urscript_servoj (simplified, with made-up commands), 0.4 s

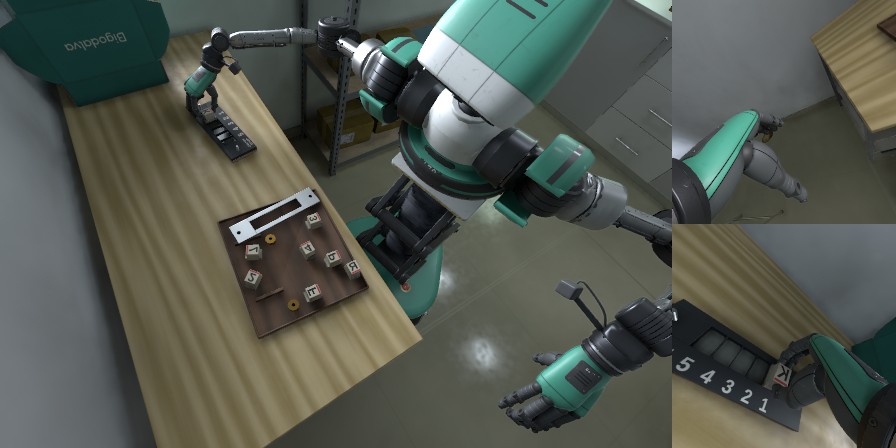R joints 132 113 -115 82 -83 57 150, 380 -673 46, 1 1 -100, 100 -6 1, 26, tips 15 27 124, 23 68 125, 6 68 125, -10 43 56, -22 42 51. L joints 108 118 -79 133 89 -67 17, 383 416 176, 0 -1 -100, -100 1 0, 96, tips 15 12 123, 21 -106 124, 4 -106 125, -13 -107 122, -28 -104 102. Torso joints 169. Base. Camera 697 163 786, -40 -30 -86, -72 69 9
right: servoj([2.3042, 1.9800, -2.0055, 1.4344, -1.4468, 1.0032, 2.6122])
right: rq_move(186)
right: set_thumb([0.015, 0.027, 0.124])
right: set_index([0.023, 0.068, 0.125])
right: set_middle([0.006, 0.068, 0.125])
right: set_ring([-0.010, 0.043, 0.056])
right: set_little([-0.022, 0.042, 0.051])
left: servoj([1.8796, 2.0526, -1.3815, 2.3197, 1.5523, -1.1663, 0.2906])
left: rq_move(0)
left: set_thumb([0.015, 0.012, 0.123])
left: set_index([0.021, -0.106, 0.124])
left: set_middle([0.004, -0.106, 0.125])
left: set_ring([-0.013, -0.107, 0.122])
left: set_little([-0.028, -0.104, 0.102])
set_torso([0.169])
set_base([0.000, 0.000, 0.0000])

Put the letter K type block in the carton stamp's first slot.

right: servoj([2.3033, 1.9785, -2.0113, 1.4316, -1.4432, 0.9968, 2.6090])
right: rq_move(224)
right: set_thumb([0.016, 0.041, 0.120])
right: set_index([0.023, 0.061, 0.123])
right: set_middle([0.006, 0.061, 0.123])
right: set_ring([-0.010, 0.042, 0.056])
right: set_little([-0.021, 0.041, 0.052])
set_base([0.000, 0.000, 0.0002])
